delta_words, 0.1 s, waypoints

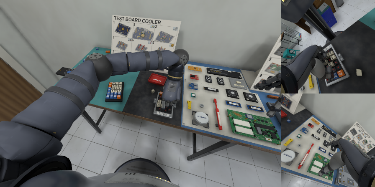R 420 295 213, 0 100 1, 32 -1 95, 96, tips 15 -12 123, 21 106 124, 4 106 125, -13 107 122, -28 104 102. L 123 459 312, 4 99 14, 25 -14 96, 21, tips 16 -21 106, 18 -70 102, 6 -44 74, -10 -40 66, -21 -39 59. Base. Camera 1334, 0 78 62, 100 0 0

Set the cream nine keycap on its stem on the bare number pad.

R right 1 down 1 away 4 tipaway 0 L right 1 down 14 away 5 tipaway 1 open 2t500500500i498494510m499500500r500500500l500500500 B500500500
